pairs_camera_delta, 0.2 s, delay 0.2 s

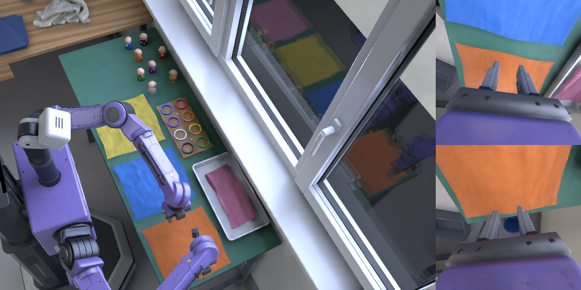R -65 433 1609, -10 49 86, 89 -35 30, 38. L -157 264 1694, -11 49 86, 89 -34 31, 39. Base. Camera 2410, 11 -49 -86

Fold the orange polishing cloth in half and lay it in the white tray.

R: position x=-3 y=+18 z=+25 rotation rx=-0.1 ry=+0.3 rz=+0.6 | L: position x=-2 y=+17 z=+25 rotation rx=-0.1 ry=+0.2 rz=+0.4 | base forward=+0 left=+0 turn_left=+0.0
